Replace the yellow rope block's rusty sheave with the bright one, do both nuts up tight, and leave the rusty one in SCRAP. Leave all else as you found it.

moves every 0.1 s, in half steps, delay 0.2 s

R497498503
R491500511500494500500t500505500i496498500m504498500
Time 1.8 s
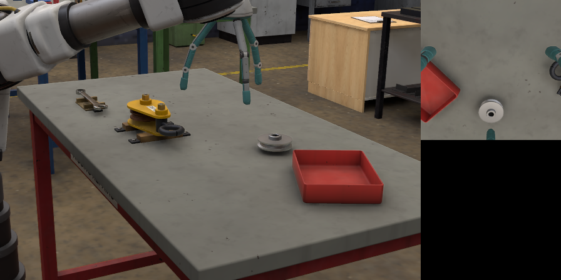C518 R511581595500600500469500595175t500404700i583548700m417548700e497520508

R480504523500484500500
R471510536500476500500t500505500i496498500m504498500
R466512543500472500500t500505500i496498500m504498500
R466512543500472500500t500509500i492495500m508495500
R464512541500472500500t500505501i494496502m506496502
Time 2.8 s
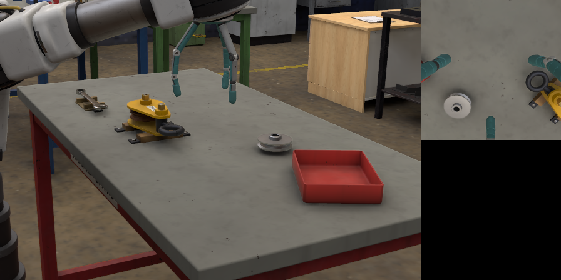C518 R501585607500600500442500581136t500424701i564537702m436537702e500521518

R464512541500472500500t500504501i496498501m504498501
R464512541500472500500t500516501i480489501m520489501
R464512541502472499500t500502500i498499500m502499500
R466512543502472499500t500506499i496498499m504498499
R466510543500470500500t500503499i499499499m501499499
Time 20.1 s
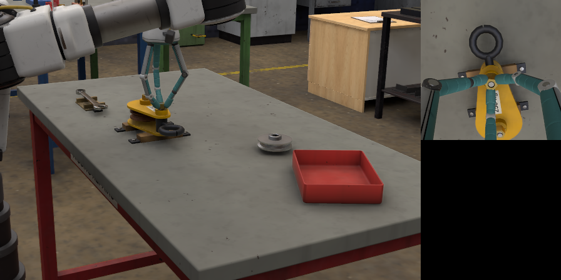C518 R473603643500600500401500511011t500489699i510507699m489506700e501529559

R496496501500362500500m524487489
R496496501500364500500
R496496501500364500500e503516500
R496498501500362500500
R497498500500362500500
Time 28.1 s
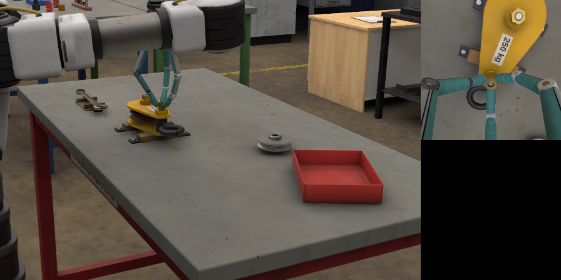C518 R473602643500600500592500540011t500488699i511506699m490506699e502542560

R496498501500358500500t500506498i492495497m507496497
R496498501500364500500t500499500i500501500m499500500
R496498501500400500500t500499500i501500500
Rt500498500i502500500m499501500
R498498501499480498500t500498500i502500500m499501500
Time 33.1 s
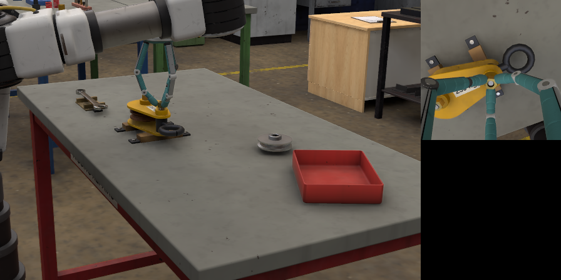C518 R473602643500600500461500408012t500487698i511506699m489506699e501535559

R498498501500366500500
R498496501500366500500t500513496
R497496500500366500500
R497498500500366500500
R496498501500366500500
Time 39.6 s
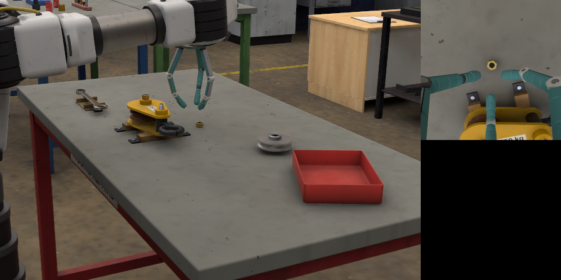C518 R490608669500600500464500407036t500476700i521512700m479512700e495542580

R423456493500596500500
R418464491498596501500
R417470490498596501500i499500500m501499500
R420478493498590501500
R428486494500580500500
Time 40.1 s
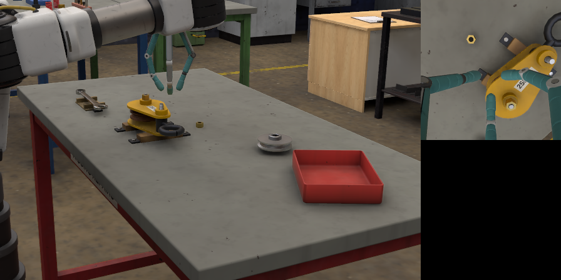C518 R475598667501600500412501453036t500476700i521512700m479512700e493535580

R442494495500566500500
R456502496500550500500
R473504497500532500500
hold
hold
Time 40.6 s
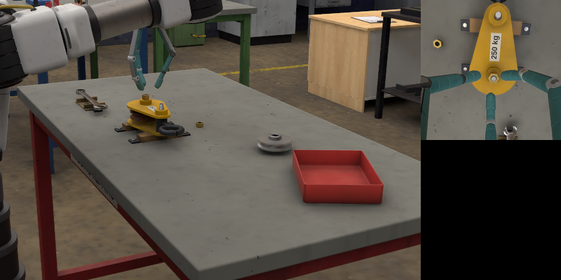C518 R462597666501600500400501503034t500476700i520512700m480511699e492532582

hold
hold
R498514501t500502499i498498499m502499499
R500526500500498500500t500507498i491494497m508495498
R500532500t500503500i498498500m502499500
R500528500t500503499i496498499m503498499
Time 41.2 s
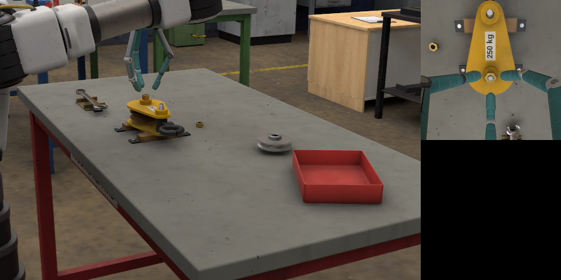C518 R461598666501600500400501507032t500477699i519511699m481511699e491532582

R497518500t500508498i490494497m510494497
R497510500t500503501i497499501m503499501
Ri499500502m501500502
R498502501t500499500i499500500m501500500
Rt500511496i486492494m514492494
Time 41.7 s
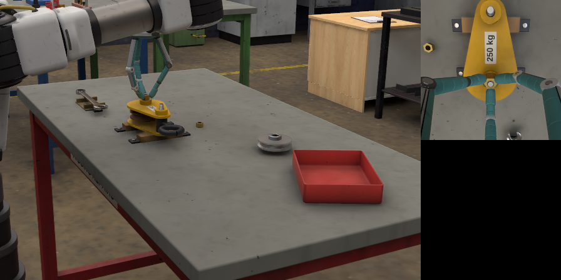C518 R461603665501600500400501506014t500485698i512506698m488506698e492535582

Rt500519493i477486490m523486490
Rt500519494i475485489m525486489
Rt500517494i475486489
R498498501500476500500m523487490
R498498501500432500500t500516494i476487489
R498498501500394500500
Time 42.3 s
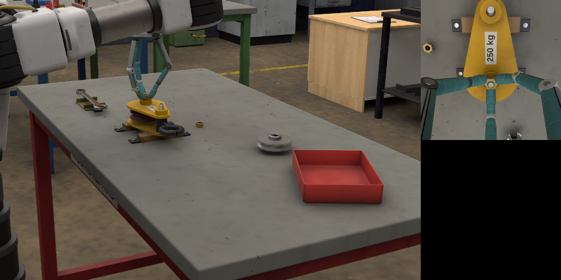C518 R461603665501600500400501506011t500488698i510506698m490506698e492535582

R498498501500372500500
R497498503500366500500i478485490m524488490
R497498503500364500500
R496498501500364500500
R497498500500364500500
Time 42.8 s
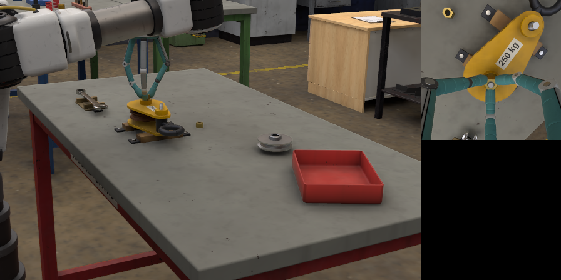C518 R461603665500600500420500440011t500488698i510507698m489506698e493537582

R497498500500364500500
R498498501500364500500
R497498503500364500500
R496498501500364500500t500515495m524489490
R496498501500364500500
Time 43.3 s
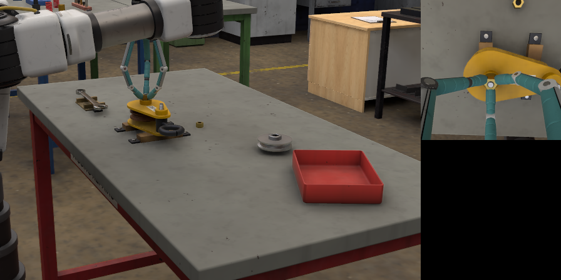C518 R461603665500600500508500400011t500488698i510506698m489506698e493539583

R496498501500364500500
R497498500500364500500
R497498500500364500500
R497498500500364500500
R498498501500364500500
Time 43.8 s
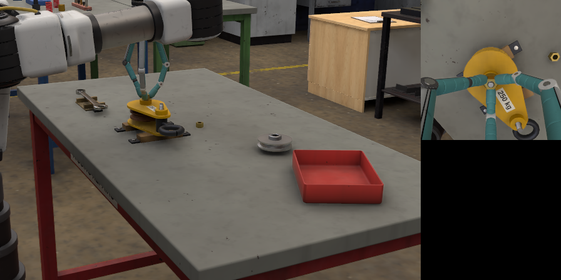C518 R461603665500600500589500453011t500488698i510506699m490506698e493541583

R497498503500364500500
R497498500500364500500
R497498500500364500500
R497498500500364500500
R497498500500364500500t500508497i488493495m512494495
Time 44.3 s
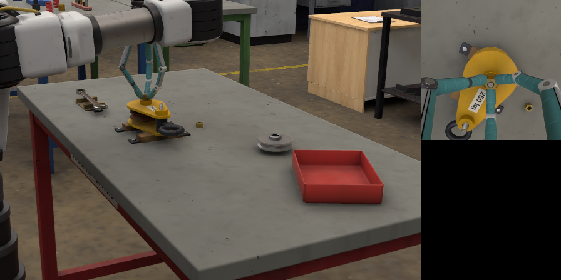C518 R461603665500600500587500550011t500488698i510506699m490506698e493542583

R498498501500364500500t500499500i499500500m500500501
R498498501500388500500i501500500m499500500
R498498501500430500500t500498500i502500500m499501500
Rt500498500i502500500m499501500
Rt500498500i502501500m499502500
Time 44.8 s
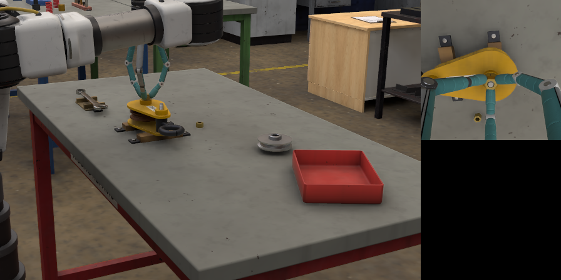C518 R461603665500600500507500600014t500486698i511508699m488506699e493543583

Rt500498500i502501500m498502500
Ri503502500m497502500
R496498501499508498500t500498501i503502500m497502500
R496498501499546498500t500498501i503501500
R497498500500590500500t500498501m498501500
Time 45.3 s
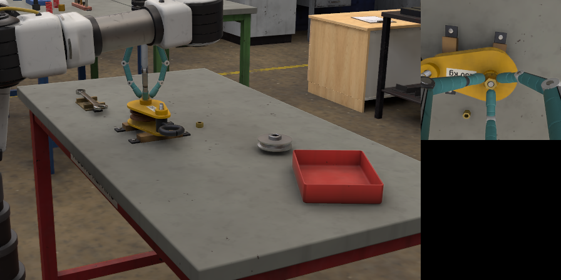C518 R461603665500600500494500600020t500483698i514509699m486508699e493543583

R497498500500624500500t500498500
R498498501500636500500
R498498501500640500500t500499500
R498498501500642500500
R497498500500642500500
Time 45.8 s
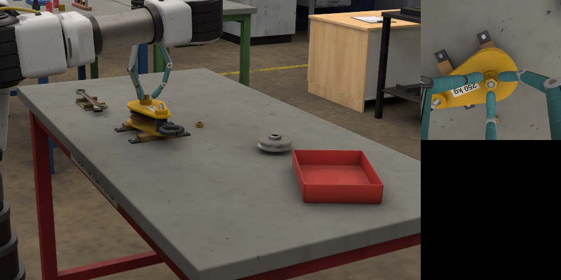C518 R461603665500600500553500585027t500480699i517510699m483510699e493542583

R497500500500642500500
R497500500500642500500
R497500500499642498500e500502500
R497498500499642498500
R498498501500640500500
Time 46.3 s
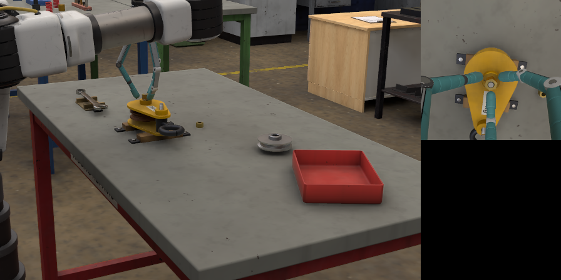C518 R461603665500600500600500496028t500480699i517510699m482510699e493541583

R498498501502640499500
R498498501502642499500
R497498500500642500500
R496498501500642500500
R497498500500642500500
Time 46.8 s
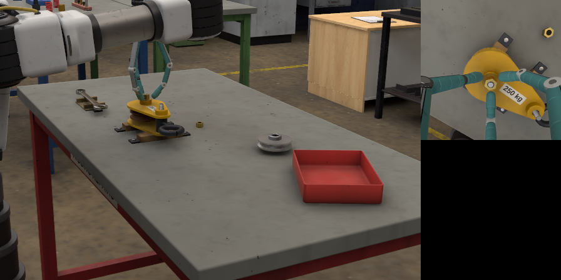C518 R461603665500600500547500412028t500480699i517510699m482510699e493540583

R498498501499642498500
R498498501499642498500
R498498501500640500500
R497498500500640500500
R497498500500640500500
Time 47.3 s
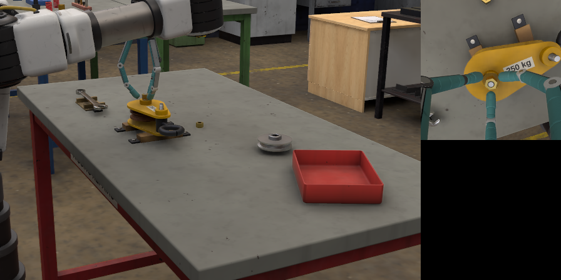C518 R461603665500600500447500415028t500480699i517510699m482510699e492538583

R497500500500642500500
R498500501500642500500t500502500i498499500m502499500
R497498500500642500500t500504500i496498500m504498500
R497498500500634500500
R497498500500600500500t500504500i496498500m504498500
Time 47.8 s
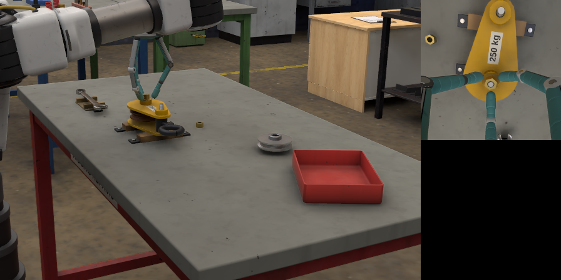C518 R461603665500600500400500504027t500480699i517510699m483510699e492535582

R498498501500552500500t500504500i496498500m504498500
R498498501500478500500m504498500
R498498501500418500500t500504500i496498500m504497500
R497498500500378500500t500503499i495497498m504497498
R497498500500362500500t500510496i487491494m514493494
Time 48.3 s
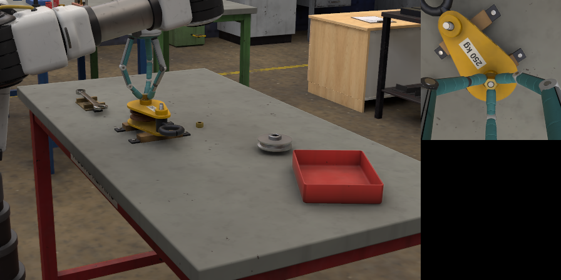C518 R461603665500600500419500559015t500486699i512507700m488507700e492533582

R498500501500358500500t500517493i479486489m523489489
R497498503500358500500t500518493i478485489m524488489
R497498503500360500500
R496498501500360500500
R497498500502358499500
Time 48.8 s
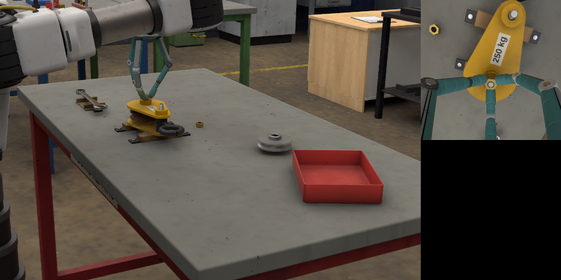C518 R461603665500600500406500467011t500488698i510507699m489506699e492536582

R497498500502358499500
R497496500500358500500
R497498503500358500500
R497498503500358500500
R497498500500358500500
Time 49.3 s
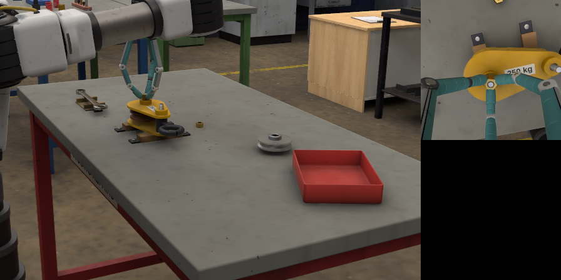C518 R461603665500600500481500402011t500488698i510506699m489506699e493539582

R497496500500358500500
R497498500500358500500
R497498500500358500500
R497498500500358500500
R497498500500358500500
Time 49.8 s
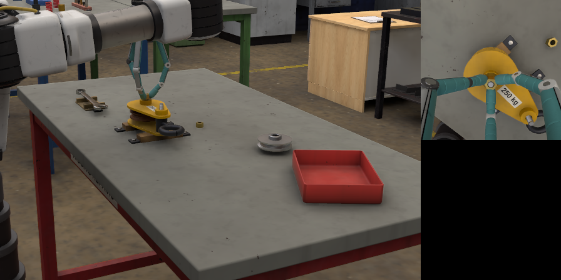C518 R461603665500600500576500435011t500488698i510507699m489506699e493540583

R498498501500360500500t500516494i479484490m524489490
R498496501500360500500
R498496501500358500500
R496498501500358500500
R496498501500358500500t500513496i482490493m517491493
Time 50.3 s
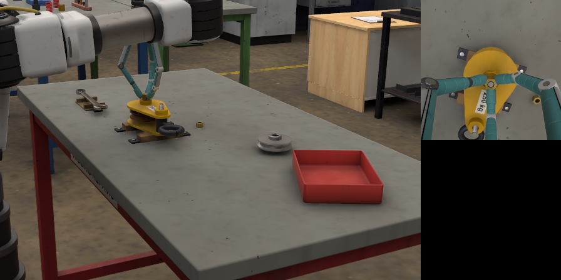C518 R461603665500600500594500533011t500488698i511506699m490507699e493542583

R496498501500358500500t500504499i494497498m506497498
R496498501500366500500t500499500i501500500m499500500
R497498503500406500500t500499500i501500500
R498498501500450500500t500498500i502500500m499501500
Rt500498500i502500500m499501500
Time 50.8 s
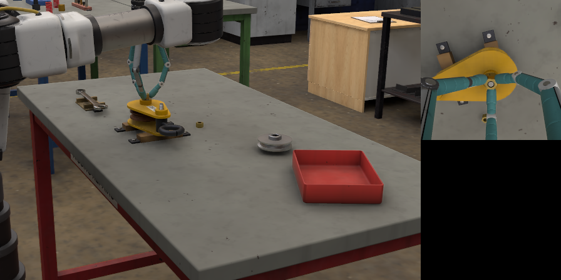C518 R461603665500600500519500598014t500487699i512507699m489507699e493543583

Rt500496500i505502500m496503500
Rt500495500i504503500m496503500
Rt500497500m496502500
R497498500499526498500
R497498500499570498500t500500501
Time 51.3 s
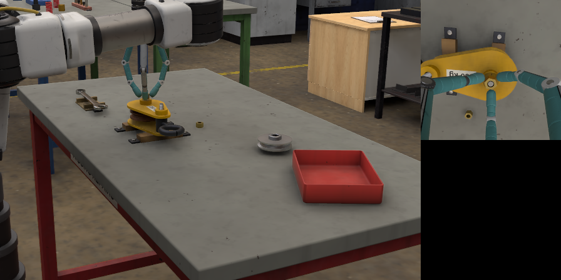C518 R461603665500600500497500600024t500481699i517509699m484510699e493543583

R496498501500610500500
R497498503500632500500
R498498501500638500500t500499500
R498498501500640500500
R497498500500642500500
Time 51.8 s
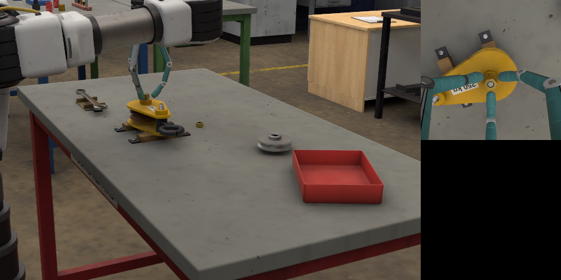C518 R461603665500600500539500592027t500480700i517510699m483510699e493542583

R497500500500642500500
R497500500500642500500
R497500500500642500500e500502500
R497498500500642500500
R497498500500640500500
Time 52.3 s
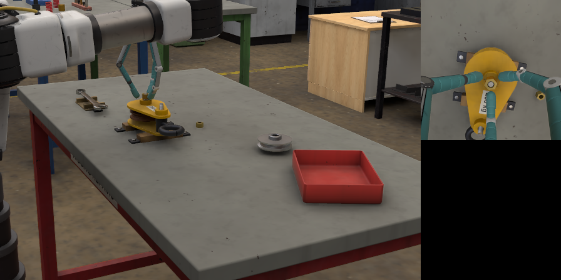C518 R461603665500600500600500503028t500479700i517510699m483510699e493541583

R498498501499640498500
R498498501499642498500
R497498503499642498500
R496498501502642499500
R497498500502640499500
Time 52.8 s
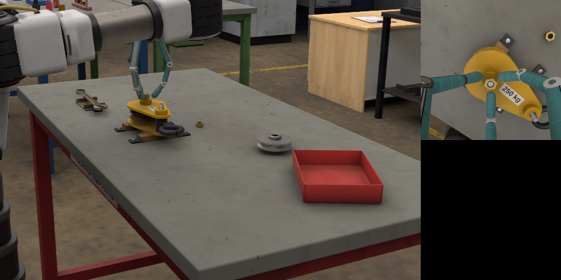C518 R461603665500600500552500415028t500479700i517510699m483510699e493540583

R497498500500642500500
R500498500500642500500
R498500501500642500500
R498498501500642500500
R497498500500642500500
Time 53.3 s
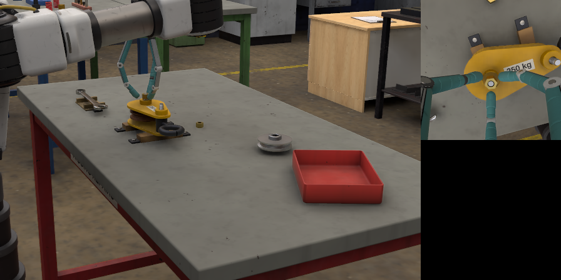C518 R461603665500600500452500412028t500479700i517510699m483510699e492538582

R497498500500642500500
R497500500499640498500
R498498501500640500500t500505500i496498500m504497500
R497498503500640500500
R498498501500620500500t500505500i496498500e500498500
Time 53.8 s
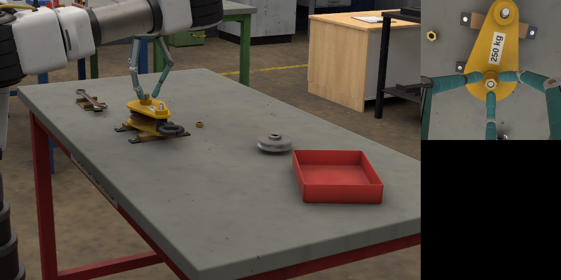C518 R461603665500600500400500497028t500479700i517510699m483510699e492535582

R497498500500580500500t500505500i496498500m504498500
R497498500500516500500t500505500i496498500m504498500
R497498500500446500500t500501500i496498500m504498500
R497498500500396500500t500502499i498499499m502499499
R498500501500370500500t500509497i490493496m511494496
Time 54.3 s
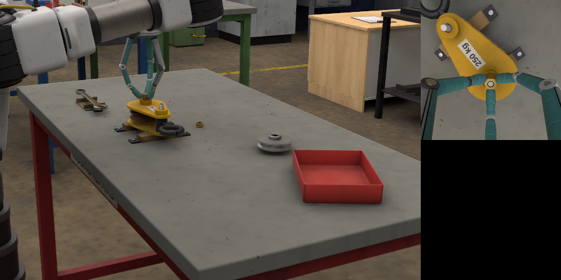C518 R461603665500600500424500565015t500486700i512507700m488507700e492534582

R498500501500362500500t500517493i482488491m520490491
R498498501500358500500t500521492i477484489m525487489
R496498501500358500500
R496498501499358498500t500518493i477484489m524487489
R496498501499358498500
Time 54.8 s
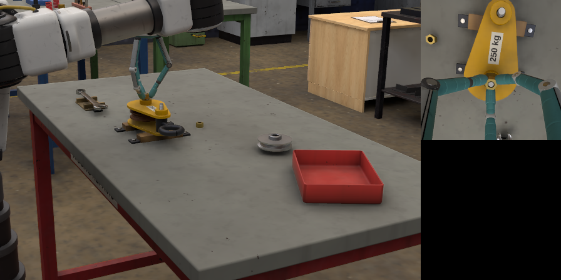C518 R461603665500600500402500482011t500488699i510507699m489506699e493537582

R496498501500358500500
R497498500500358500500
R497496500500358500500
R497496500500358500500
R497498500500358500500
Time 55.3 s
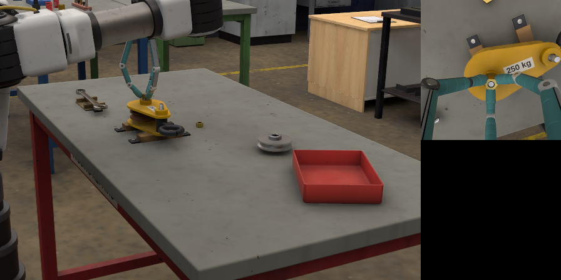C518 R461603665500600500467500406011t500488699i510507699m489506699e492539583

R497498500500360500500
R497498500500360500500
R497498500500358500500
R498498501500358500500
R498496501500358500500
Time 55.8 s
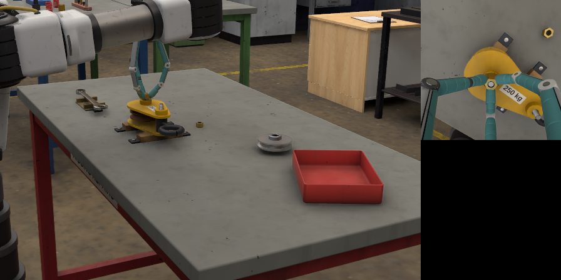C518 R461603665500600500556500417011t500488699i510507699m489506699e493540583

R498496501500358500500i478484489m524488489
R498498501500358500500
R498498501500358500500
R498498501500360500500
R498496501500358500500
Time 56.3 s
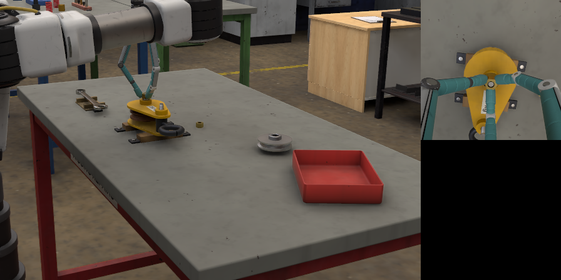C518 R461603665500600500598500518011t500488699i510507699m489506699e493542583

R498496501500358500500t500509497i489492495m513494495
R497498503500358500500t500501500i499500500m500500501
R496498501500384500500t500499500i501501500m499500500
R496498501500428500500t500499500i501501500m499501500
Rt500499499i502501499m499501499
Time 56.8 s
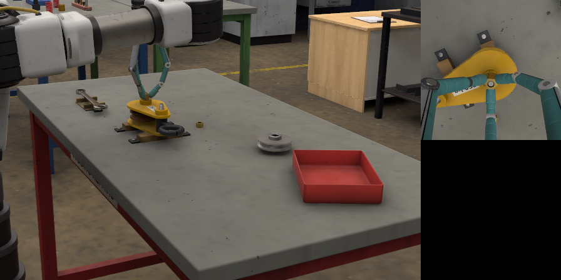C518 R461602665500600500533500594013t500487699i511507699m489506699e493543583

Rt500498500i502501500m499502500
Rt500494500i505502500m496504500
hold
Rm497502500
R498498501499526498500
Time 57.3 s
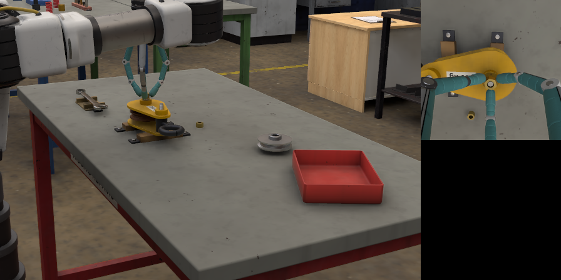C518 R461602665500600501502499600021t500483699i514509699m485508700e493543583

R498498501499570498500i501500500
R498498501500610500500
R497498500500632500500
R497498500500638500500
R497498500500640500500
